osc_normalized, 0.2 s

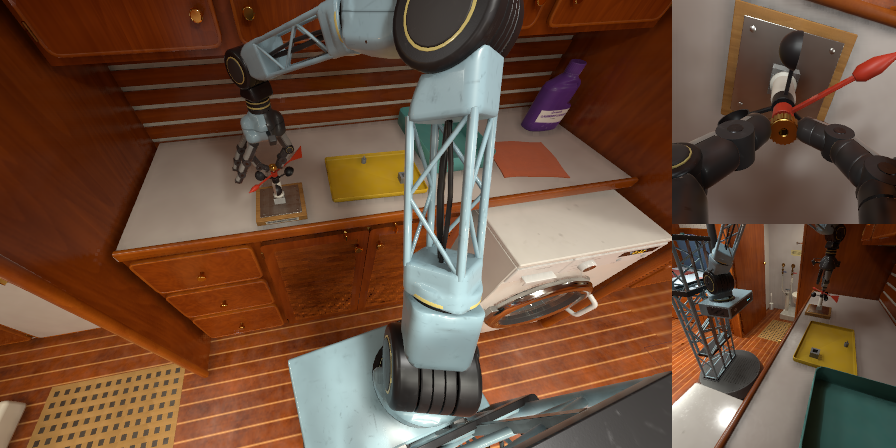R 701 155 1082, 0 1 -100, -7 100 1, 18, tips 0 -22 175, 30 106 171, 0 19 177, -30 105 172. Base. Camera 13 179 1593, 60 -20 -77, -32 -95 0

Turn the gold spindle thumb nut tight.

[0.000, -0.001, -0.001, -0.011, 0.006, -0.545, 0.97, 0.000, 0.000, 0.000, 0.000, 0.022, -0.014, 0.000, 0.000, 0.000, 0.000, -0.014, 0.007, 0.000, 0.000, 0.000]
